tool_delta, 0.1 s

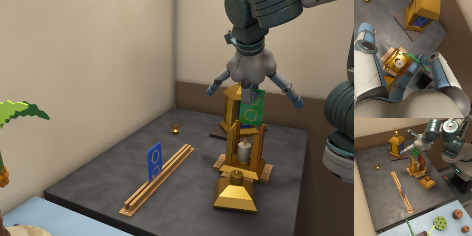R 195 217 695, 22 87 45, 90 0 -44, 160, tips 0 -113 147, 19 0 158, 0 112 147, 8 0 142. Base. Camera 414, 0 36 93, 100 -1 0

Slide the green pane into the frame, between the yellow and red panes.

R493500512500500500500i489500494m500500500r502500498 B500500500
